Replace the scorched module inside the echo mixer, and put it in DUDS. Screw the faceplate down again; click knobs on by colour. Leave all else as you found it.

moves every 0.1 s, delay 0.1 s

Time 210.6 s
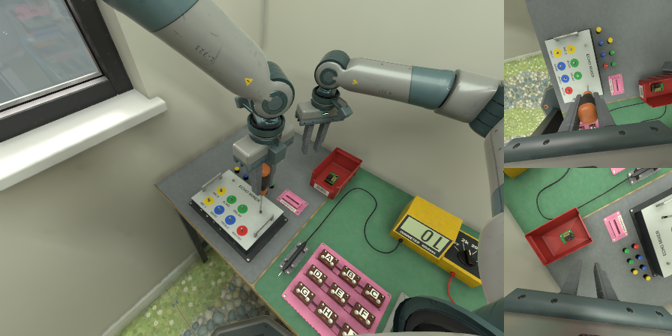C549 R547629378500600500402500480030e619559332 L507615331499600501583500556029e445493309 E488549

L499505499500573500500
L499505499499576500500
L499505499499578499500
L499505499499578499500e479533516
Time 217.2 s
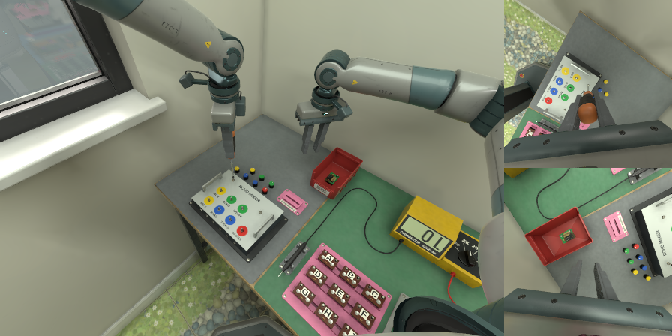C549 R548629378500600500402500480030e619558331 L485612360500600500499500600029e435495310 E488549

hold
hold
hold
L500506499500499499500
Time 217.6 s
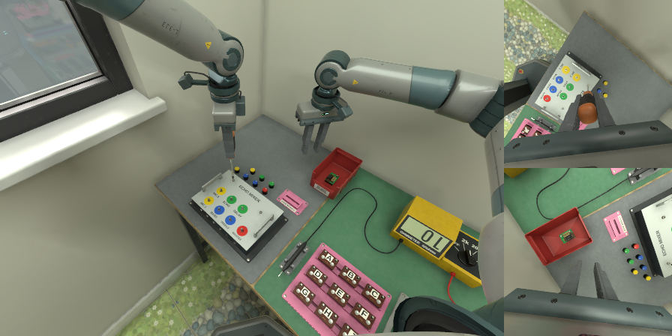C549 R548629378500600500402500480030e619558331 L485612360500600500497500600029e435495310 E488549

L500512499499503499500
L501512498499523499500e483526513
L500507499500547500500e473531514
L500505498500565499500e469534514
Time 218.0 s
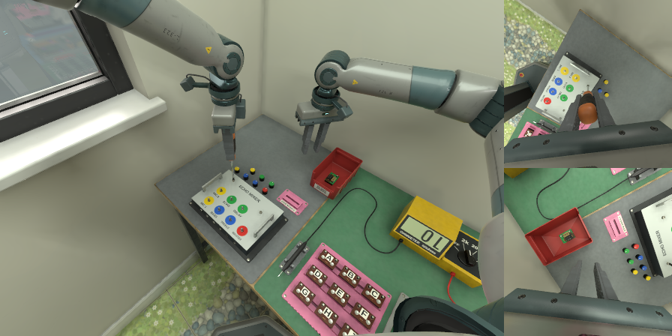C549 R548629378500600500402500480030e619559332 L485614360499600500517500599029e432500312 E488549

L499505499500574498500
L499505499500576498500
L499505498500577499500
L499505498500577499500
